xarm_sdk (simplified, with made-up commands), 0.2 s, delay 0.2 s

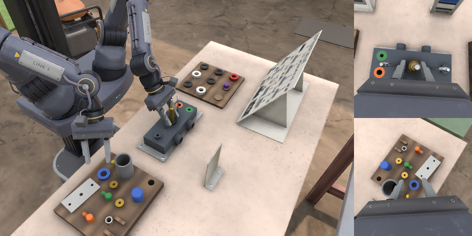R 449 -304 125, 31 -39 -87, -79 -62 0, 48. L 511 -4 67, 50 0 -87, 1 -100 0, 39. Base. Camera 890 -570 806, -36 57 -73, 84 54 1
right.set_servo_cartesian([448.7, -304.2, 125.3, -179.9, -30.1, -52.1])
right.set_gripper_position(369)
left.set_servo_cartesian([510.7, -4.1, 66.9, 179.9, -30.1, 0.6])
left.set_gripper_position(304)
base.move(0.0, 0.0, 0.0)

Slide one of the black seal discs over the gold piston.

right.set_servo_cartesian([448.6, -304.1, 125.6, -179.9, -30.1, -52.2])
right.set_gripper_position(373)
left.set_servo_cartesian([510.2, -3.8, 64.7, 180.0, -29.6, 0.5])
left.set_gripper_position(382)
base.move(-0.3, 0.2, 0.0)
